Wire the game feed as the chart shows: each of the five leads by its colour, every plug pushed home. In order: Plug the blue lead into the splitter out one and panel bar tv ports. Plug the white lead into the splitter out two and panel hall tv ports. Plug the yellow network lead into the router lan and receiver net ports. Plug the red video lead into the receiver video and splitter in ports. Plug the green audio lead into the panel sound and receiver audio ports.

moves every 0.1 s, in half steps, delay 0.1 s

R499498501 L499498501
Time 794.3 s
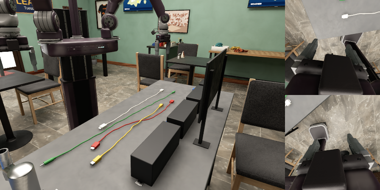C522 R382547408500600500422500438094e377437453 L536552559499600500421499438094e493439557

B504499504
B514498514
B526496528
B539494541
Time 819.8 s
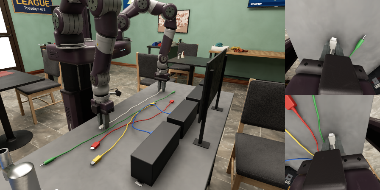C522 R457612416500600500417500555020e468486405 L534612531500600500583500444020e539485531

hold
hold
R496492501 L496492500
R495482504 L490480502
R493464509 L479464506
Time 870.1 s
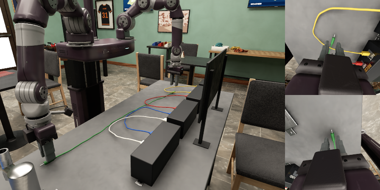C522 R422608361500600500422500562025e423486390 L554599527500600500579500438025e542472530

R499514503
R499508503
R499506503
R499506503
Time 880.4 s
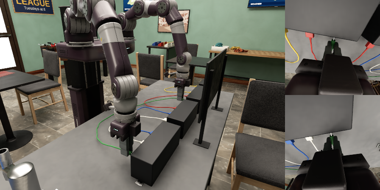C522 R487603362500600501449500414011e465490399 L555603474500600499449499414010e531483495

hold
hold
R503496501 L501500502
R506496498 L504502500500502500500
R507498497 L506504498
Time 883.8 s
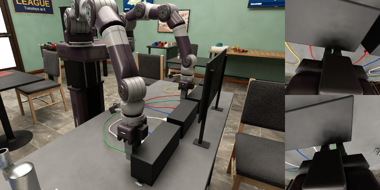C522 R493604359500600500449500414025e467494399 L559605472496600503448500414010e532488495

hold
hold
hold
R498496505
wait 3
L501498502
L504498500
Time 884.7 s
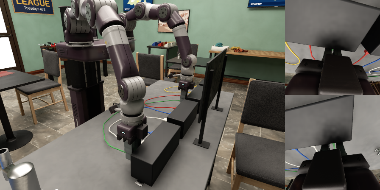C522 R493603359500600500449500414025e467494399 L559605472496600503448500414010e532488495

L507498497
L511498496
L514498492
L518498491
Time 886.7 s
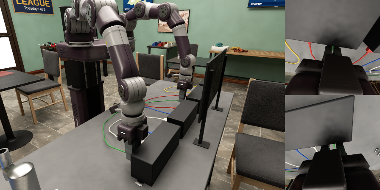C522 R493604359500600500449500414025e467494399 L556605474496600502448500414010e532487495

L459500526495500493500
L465510522
L473516519
L482516513
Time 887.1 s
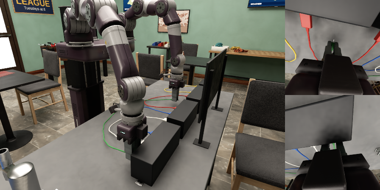C522 R493603359500600500449500414025e467494399 L548606478501600499448500414010e529482495

L488510509
L493504505
hold
L499498503499500498500
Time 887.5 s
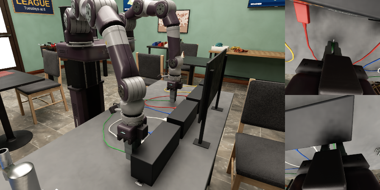C522 R493604359500600500449500414025e467494399 L546608480500600500448500414010e529484495

hold
hold
L499500503
L500504504
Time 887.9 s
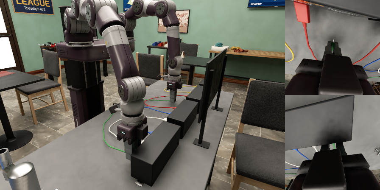C522 R493604359500600500449500414025e467494399 L546608480501600499448500414010e529484494

L500508504
L497510503
L497510503
L497510503
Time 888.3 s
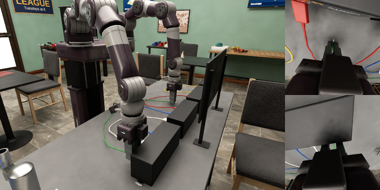C522 R493604359500600500449500414025e467494399 L545611480501600499448500414010e529486494

L497510503
L497508503
L499498503
hold
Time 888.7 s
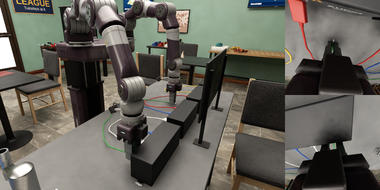C522 R493603359500600500449500414025e467494399 L545611480501600499448500414010e529487494

hold
hold
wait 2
L499498503
L499496503
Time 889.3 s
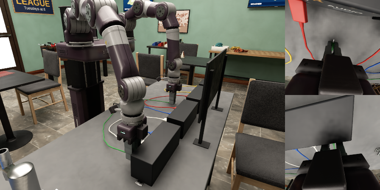C522 R493604359500600500449500414025e467494399 L545611480501600499448500414010e529487494

hold
L499498503500500500514
hold
hold
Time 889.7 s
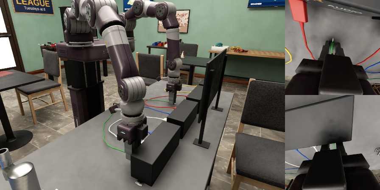C522 R493604359500600500449500414025e467494399 L545611480501600499448500414024e529486494

hold
hold
L501492502
L501484502
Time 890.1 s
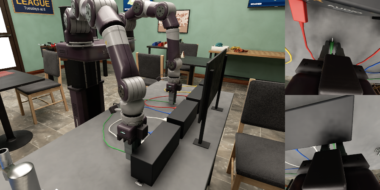C522 R493604359500600500449500414025e467494399 L545610480501600499448500414024e529486494

L501474502
L503464501501500502500
L506458500
L506458500
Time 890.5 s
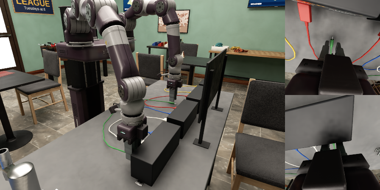C522 R493604359500600500449500414025e467494399 L546605480501600500448500414024e529482495

L504468500
L502480499501500502500
L500490500
hold
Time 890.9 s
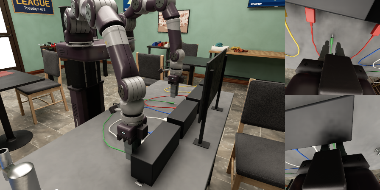C522 R493604359500600500449500414025e467494399 L547599479500600500448500414024e528476496

hold
hold
L496506506500496500500
L491516510500494500500
L485530512500492500500
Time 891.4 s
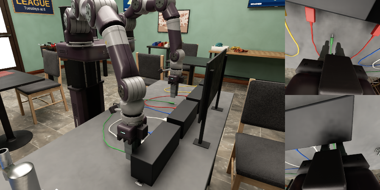C522 R493604359500600500449500414025e467494399 L546600479499600500450500413024e528476496

L485540512499490498500
L487542511499492498500
L494534507498494501500
L497526503
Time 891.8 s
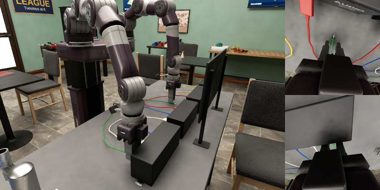C522 R493604359500600500449500414025e467494399 L544608481500600500455500411024e529483495

L499516503
L499510503
L497508503
L499504503
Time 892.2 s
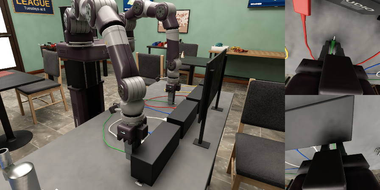C522 R493604359500600500449500414025e467494399 L543612481499600500456500410024e529487494

hold
L501504502
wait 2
L499498503
L499496503
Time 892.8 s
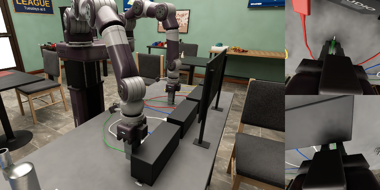C522 R493604359500600500449500414025e467494399 L543612481499600500456500410024e529487494

L501494502
hold
hold
hold
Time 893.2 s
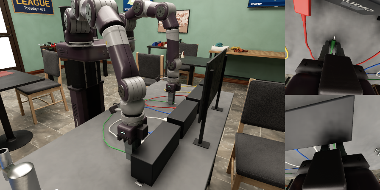C522 R493604359500600500449500414025e467494399 L544612481499600500456500410024e529487495

L499500503500500500475
hold
hold
hold
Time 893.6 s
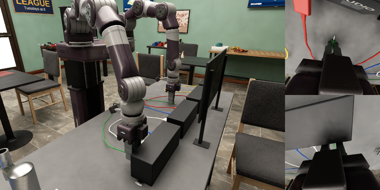C522 R493604359500600500449500414025e467494399 L543612481499600500456500410011e529487494

L499494503
L499488503
L501474502
L503460501500502500500
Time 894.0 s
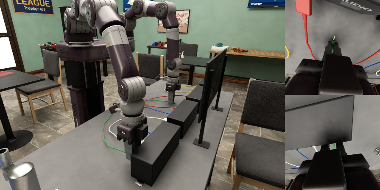C522 R493604359500600500449500414025e467494399 L543610481499600500456500410010e529486495

L509450495
L517448489500504500500
L530462482500508500500
L538484477500510500500
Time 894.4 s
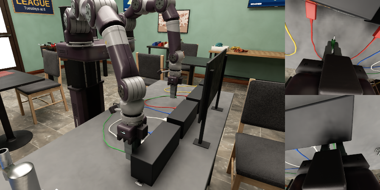C522 R493603359500600500449500414025e467494399 L546600479500600500454500411010e528478496

L538502477500508500500
L530516482
L521518488499502498500
L511512496
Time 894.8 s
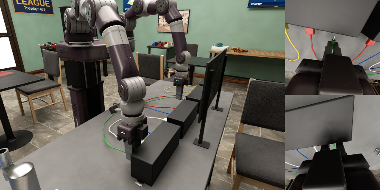C522 R493604359500600500449500414025e467494399 L554602475499600500450500414010e530481495

L504504499
hold
L499500503
hold
hold
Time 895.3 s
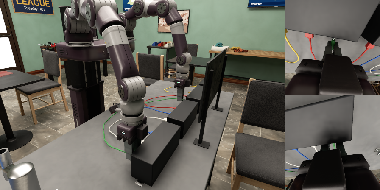C522 R493604359500600500449500414025e467494399 L555603474500600500449500414010e530483495

hold
L503498501500502500500
L507498497
L509500496
L509500496
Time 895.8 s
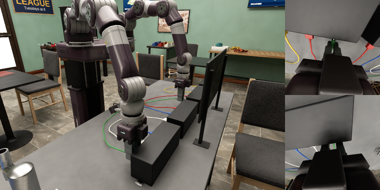C522 R493604359500600500449500414025e467494399 L556603473500600500448500414010e531484495

L509498496
L507498497
L509498496
L511496496
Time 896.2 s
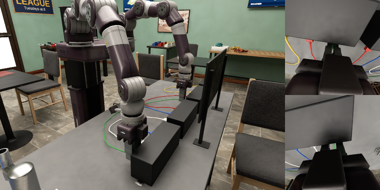C522 R493604359500600500449500414025e467494399 L557603472500600500448500414010e531485495

L513498495
L514498492
L514498492
L518498491
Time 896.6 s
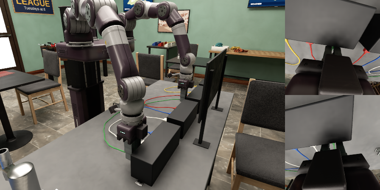C522 R493603359500600500449500414025e467494399 L559603472499600501448500414010e532487495

L520498490
L522498490
L516498492
hold
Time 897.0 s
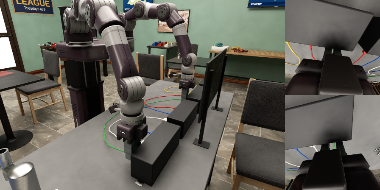C522 R493603359500600500449500414025e467494399 L560603471498600501448500414010e532488495

hold
hold
L514498492
R501498502 L512498493
R499498503 L509498496
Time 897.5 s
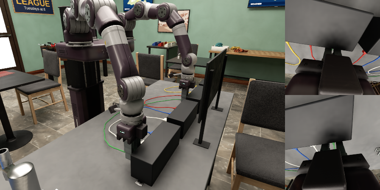C522 R492603359500600500449500414025e467494399 L560603471498600501448500414010e532488495

L507498497497500497514
R497498503 L506496498
R495496504 L502494499
R492484507 L490486508
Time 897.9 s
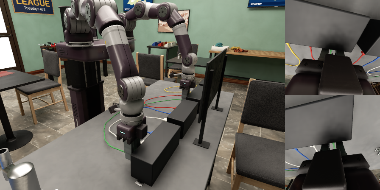C522 R492604359500600500449500414025e467494399 L561603470499600500448500414024e532487495

R486466509 L485468512
R474450516 L475452520
R462440519500500500540 L468440527500500500540
R448436522500500500540 L458436537500500500540
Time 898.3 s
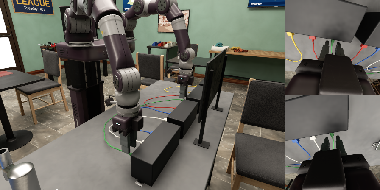C522 R488596361501600499449500414025e465486399 L557596473500600500448500414038e530480496

R436436524501500502538 L452436548500500500516
R424438524 L445442559
R419446522 L442448562
R424454520 L445454559
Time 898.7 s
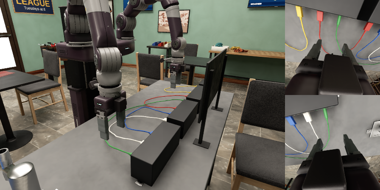C522 R474583366501600499449499414070e457470402 L547583483501600499448500414070e525463501

R434460518 L453462552
R454472513 L467474538
R469482509 L480482527
R485490506 L490492514
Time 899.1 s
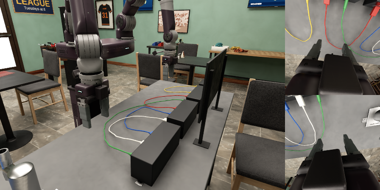C522 R462576369501600499449500414070e449460404 L538576492501600499448500414070e520453507

hold
R501498502500500500500
hold
hold
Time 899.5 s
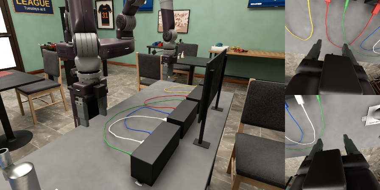C522 R461576369500600500449500414070e448459405 L538575493500600500448500414070e519452508

hold
hold
hold
hold
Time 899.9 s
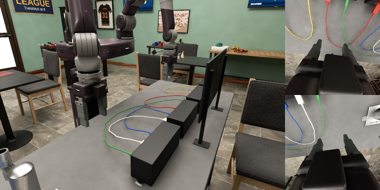C522 R461576369500600500449500414070e448459405 L538575493500600500448500414070e519452508

hold
hold
hold
hold
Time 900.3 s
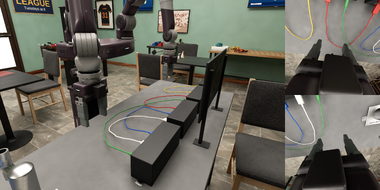C522 R461576369500600500449500414070e448459405 L538575493500600500448500414070e519452508

done
